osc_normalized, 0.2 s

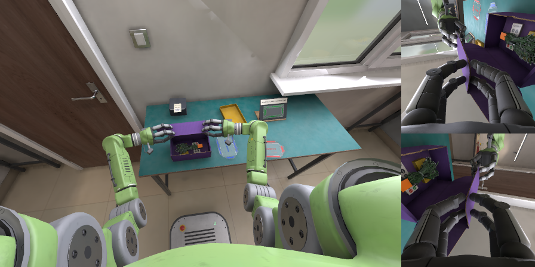R 538 -85 205, 29 94 -21, -6 23 97, 6, tips 18 -12 147, 18 10 146, -18 11 147, -18 -11 147. L 538 87 205, 29 -93 -21, 6 23 -97, 6, tips 18 11 147, 18 -11 146, -18 -11 146, -18 10 146. Base. Camera 104 -9 803, 56 -7 -83, -12 -99 0

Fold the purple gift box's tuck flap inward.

[0.048, -0.086, 0.076, 0.167, 0.355, -0.015, 0.48, 0.000, -0.070, 0.001, 0.000, 0.074, 0.000, 0.000, 0.094, -0.006, 0.000, -0.065, -0.006, 0.046, 0.091, 0.074, -0.155, 0.374, 0.002, 0.49, 0.000, 0.069, 0.001, 0.000, -0.077, 0.006, 0.000, -0.075, 0.007, 0.000, 0.066, 0.007, 0.000, 0.000, 0.000]
